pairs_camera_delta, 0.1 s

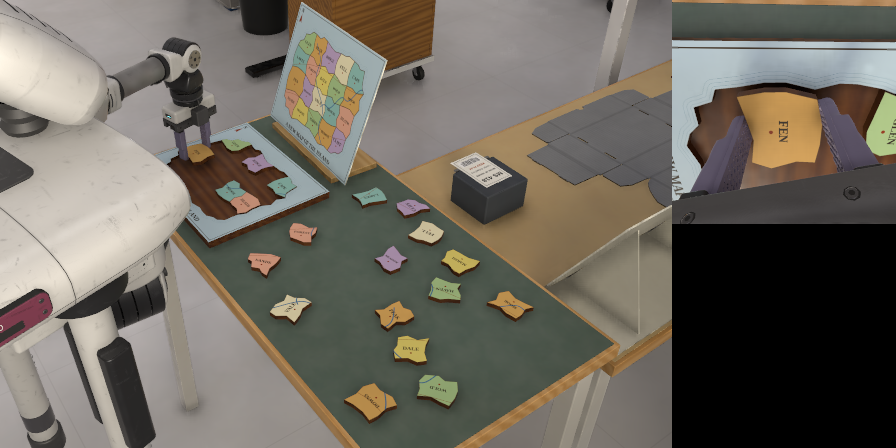R -315 -170 1721, 1 79 62, 66 -47 59, 54. Base. Camera 973, -1 -78 -62

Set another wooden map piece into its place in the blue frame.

position x=+0 y=+3 z=+2 grip=-10 | base forward=+0 left=+0 turn_left=+0.0
